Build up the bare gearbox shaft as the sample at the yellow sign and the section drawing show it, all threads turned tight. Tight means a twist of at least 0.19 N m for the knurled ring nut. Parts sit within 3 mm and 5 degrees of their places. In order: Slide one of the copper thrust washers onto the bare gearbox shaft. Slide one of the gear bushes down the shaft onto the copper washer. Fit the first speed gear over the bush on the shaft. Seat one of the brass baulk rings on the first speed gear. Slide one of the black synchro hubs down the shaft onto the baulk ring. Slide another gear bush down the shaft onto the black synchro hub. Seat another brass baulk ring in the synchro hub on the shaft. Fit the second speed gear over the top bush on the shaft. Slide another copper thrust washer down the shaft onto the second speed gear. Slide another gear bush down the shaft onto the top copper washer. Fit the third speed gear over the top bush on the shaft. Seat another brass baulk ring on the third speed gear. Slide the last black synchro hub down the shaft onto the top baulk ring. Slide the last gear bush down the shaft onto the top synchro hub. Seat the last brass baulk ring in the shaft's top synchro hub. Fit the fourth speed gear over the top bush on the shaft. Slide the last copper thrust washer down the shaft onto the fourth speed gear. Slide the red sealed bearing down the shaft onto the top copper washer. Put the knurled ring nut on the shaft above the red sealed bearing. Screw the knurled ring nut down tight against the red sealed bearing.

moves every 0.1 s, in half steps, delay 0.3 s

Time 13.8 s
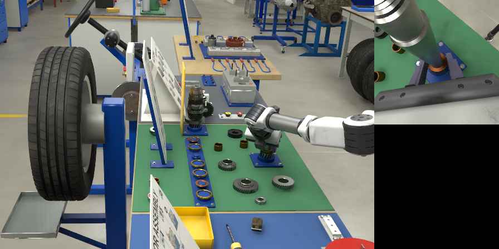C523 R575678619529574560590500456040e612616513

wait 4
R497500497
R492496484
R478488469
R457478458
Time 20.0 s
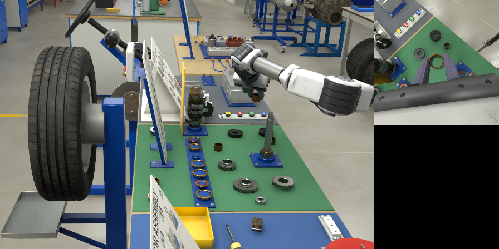C523 R566634635531575559588501453030e600595528

R522524464
R510526480
R503518493
hold
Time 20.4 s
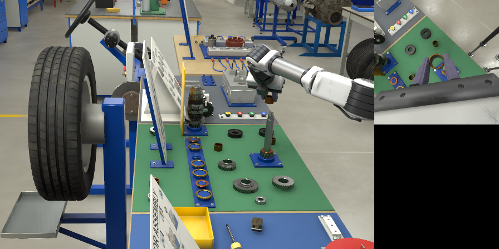C523 R575633620529575560590500456030e614595514

hold
hold
R500512500
R498526499
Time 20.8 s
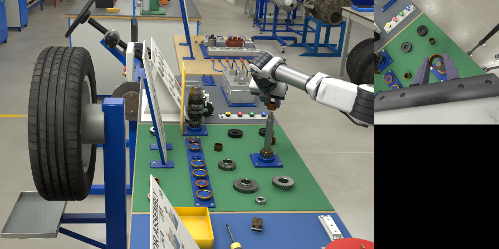C523 R575636619530575560590500456030e614596513

R500534500
R500536500
R500538500
R498542499
R500556500
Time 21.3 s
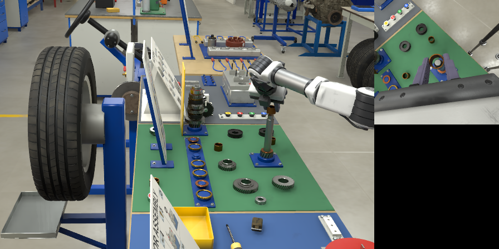C523 R575641619530574560590500456030e614598513

R500570500
R500576500e499532497
R500576500e498532499
R500568500500498500500e498532499
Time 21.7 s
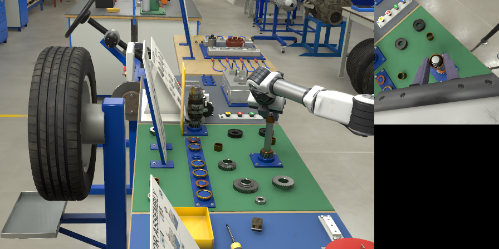C523 R575650619530574560590500456030e613603513

R498558499e499528502
R500546500e500524500
R500536500e500518500
R500528500e500514500
